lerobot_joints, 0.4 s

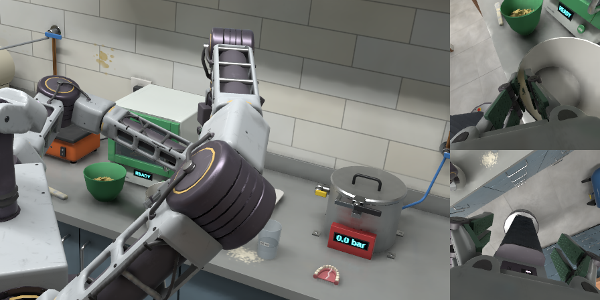R joints 139 13 -99 85 -43 97 -109, 426 64 402, 0 0 -100, 0 -100 0, 112. L joints 120 69 -130 114 82 -115 -18, 419 482 81, -35 56 -75, 84 54 1, 11. Torso joints 327. Camera 20 -925 929, 35 84 -42, 93 -35 8
{"right_j1.pos": 138.8, "right_j2.pos": 12.9, "right_j3.pos": -99.0, "right_j4.pos": 85.1, "right_j5.pos": -43.1, "right_j6.pos": 97.2, "right_j7.pos": -108.7, "right_grip.pos": 100, "left_j1.pos": 120.1, "left_j2.pos": 68.8, "left_j3.pos": -130.4, "left_j4.pos": 113.6, "left_j5.pos": 82.0, "left_j6.pos": -114.6, "left_j7.pos": -18.0, "left_grip.pos": 9, "t1.pos": 326.9}

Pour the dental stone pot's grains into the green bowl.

{"right_j1.pos": 138.9, "right_j2.pos": 13.0, "right_j3.pos": -99.0, "right_j4.pos": 85.2, "right_j5.pos": -43.1, "right_j6.pos": 97.2, "right_j7.pos": -108.6, "right_grip.pos": 100, "left_j1.pos": 120.0, "left_j2.pos": 68.9, "left_j3.pos": -130.3, "left_j4.pos": 113.5, "left_j5.pos": 81.9, "left_j6.pos": -114.5, "left_j7.pos": -18.0, "left_grip.pos": 45, "t1.pos": 327.0}
